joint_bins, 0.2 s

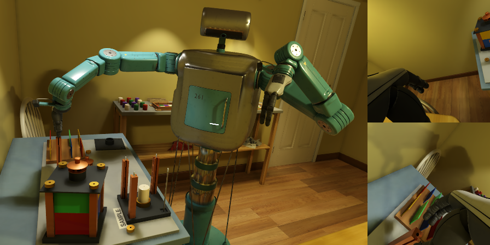R joints 94 42 -116 53 83 -98 141, 500 -496 977, 0 1 -100, -64 -77 -1, 44, tips 15 17 125, 24 76 125, 6 76 126. L joints 55 57 -14 139 69 -115 53, 379 285 1188, 0 0 -100, -100 0 0, 96, tips 15 12 123, 21 -106 124, 4 -106 125. Torso joints 378. Base. Camera 1226 361 1384, -88 -37 -29, -42 90 11

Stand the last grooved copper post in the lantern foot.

116 121 129 115 127 135 126 90 128 134 128 128 124 128 128 123 128 128 128 128 128 128 128 128 255 128 128 128 128 128 128 128 128 128 128 128 128 128
